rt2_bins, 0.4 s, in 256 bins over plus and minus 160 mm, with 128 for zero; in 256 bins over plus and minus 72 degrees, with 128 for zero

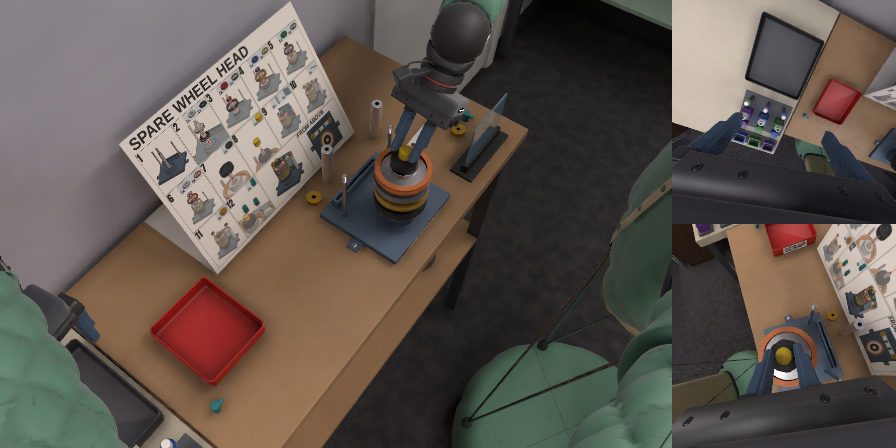R 525 5 1059, 13 49 -86, 97 -26 0, 27. L 709 594 1185, 0 0 -100, 0 -100 0, 110. Camera 298 659 1903, 26 -47 -84, -88 -47 -1

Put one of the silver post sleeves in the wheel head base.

0 128 128 129 128 128 128 181 128 128 128 128 128 128 0
